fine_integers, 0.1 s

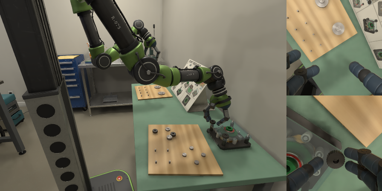R 618 -255 77, -5 9 -99, -44 89 11, 31, tips 0 -25 145, 12 23 146, -12 23 147. L 513 280 307, 18 3 -98, 66 -75 10, 57, tips 0 31 145, 12 -57 147, -12 -29 147. Base. Camera 74 -748 515, 30 86 -41, 94 -34 -3
61833,-25511,7719,7052,-30319,-1607,3116,0,-2503,14530,1151,2305,14615,-1151,2340,14699,51266,28023,30681,28901,11010,2723,5732,0,3101,14546,1151,-5743,14689,-1152,-2937,14692,0,0,0

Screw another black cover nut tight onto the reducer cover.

61814,-25507,7737,7018,-30340,-1618,2199,0,-2003,14530,1152,1905,14615,-1151,1740,14599,51235,28001,30700,28900,11010,2726,5729,0,3123,14546,1152,-5737,14695,-1152,-2988,14684,4,-5,2
